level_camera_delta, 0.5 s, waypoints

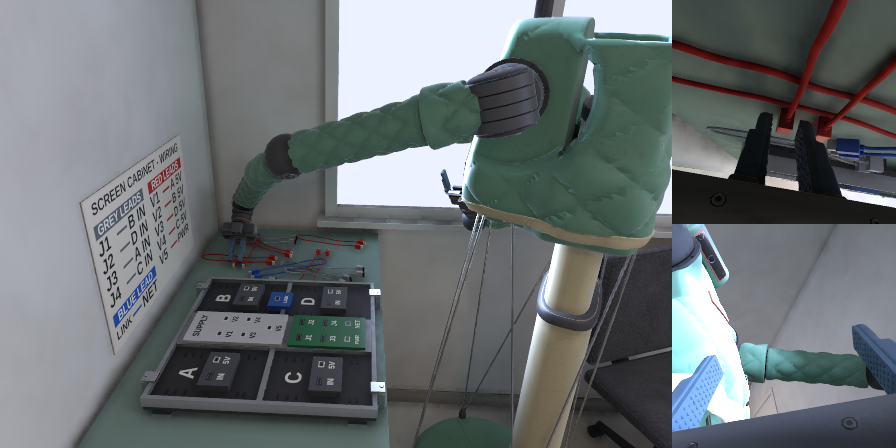R 400 486 1450, -40 -86 -31, -78 14 60, 110. L -332 782 1436, -7 70 -71, 100 0 -10, 21. Base. Camera 1664, 0 41 91, 100 -1 0

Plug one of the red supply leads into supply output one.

R500500500500500500500 L500501499500500500500 B500500500
